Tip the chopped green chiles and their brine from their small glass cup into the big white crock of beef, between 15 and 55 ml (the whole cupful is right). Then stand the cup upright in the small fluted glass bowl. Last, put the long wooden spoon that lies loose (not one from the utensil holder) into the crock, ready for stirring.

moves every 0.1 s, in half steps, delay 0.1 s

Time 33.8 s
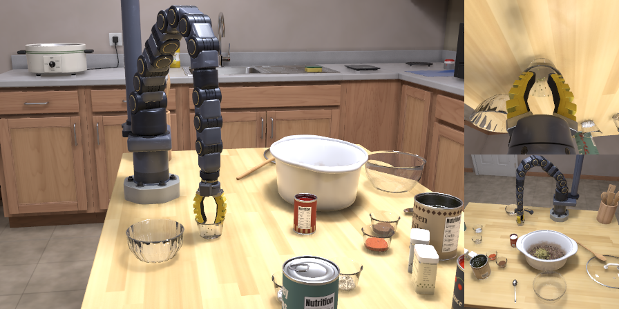C515 R487617530500600499598500479024e484517534

hold
hold
hold
hold
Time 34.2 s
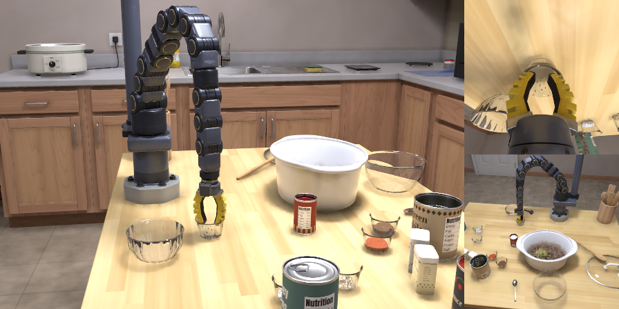C515 R487617530500600499598500479025e484517534

hold
hold
hold
hold
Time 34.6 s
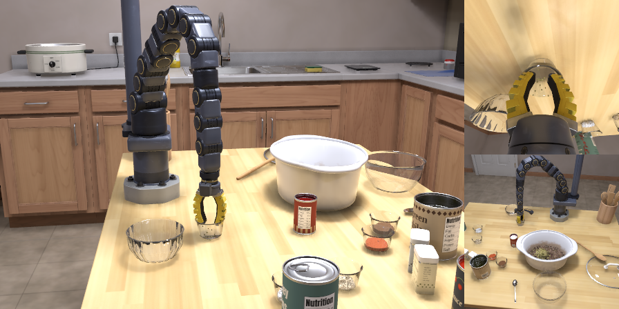C515 R487617529500600499598500479025e484517534

hold
hold
hold
hold
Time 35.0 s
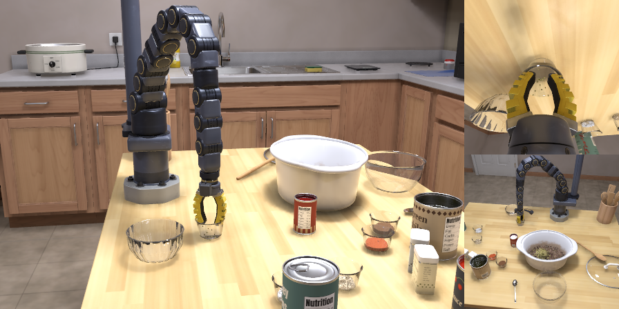C515 R487617529500600499598500479025e484517534

hold
hold
hold
hold
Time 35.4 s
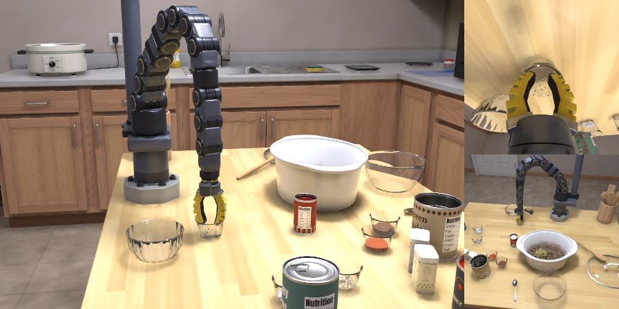C515 R487617529500600499598500479025e484517534

hold
hold
hold
hold
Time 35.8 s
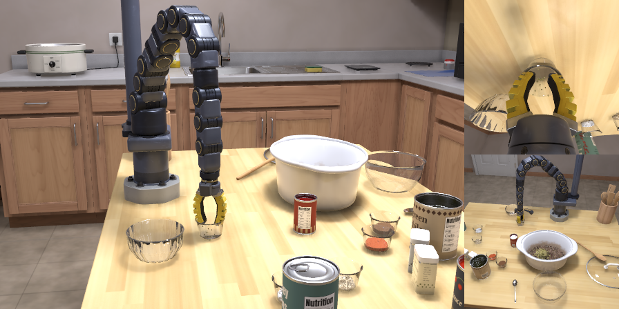C515 R487617529500600499598500479025e484517535

hold
hold
hold
hold
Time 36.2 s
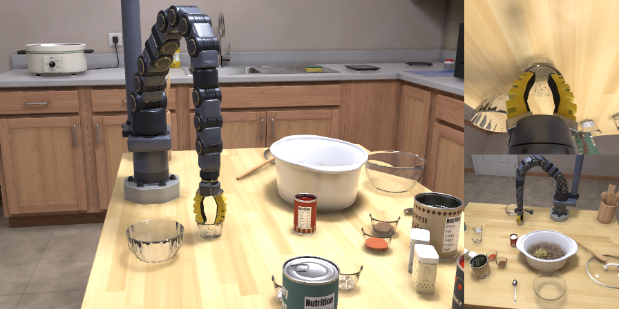C515 R487617529500600499598500479025e484517535

hold
hold
hold
hold
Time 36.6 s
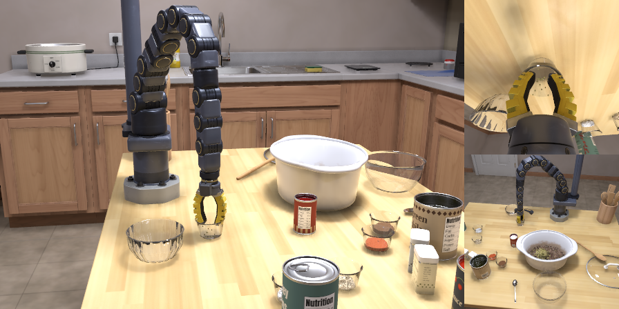C515 R487617529500600499598500479025e484517535

hold
hold
hold
hold
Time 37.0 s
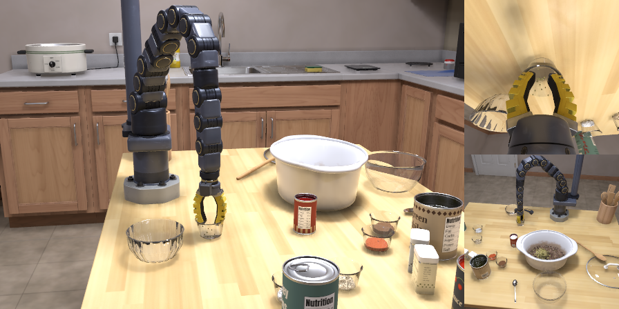C515 R487617529500600499598500479025e484517535

hold
hold
hold
hold
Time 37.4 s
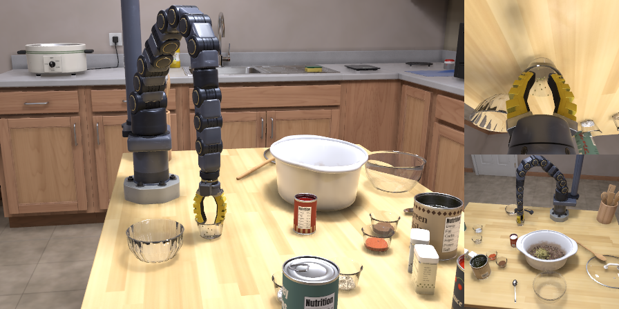C515 R487617529500600499598500479025e484517535

hold
hold
hold
hold
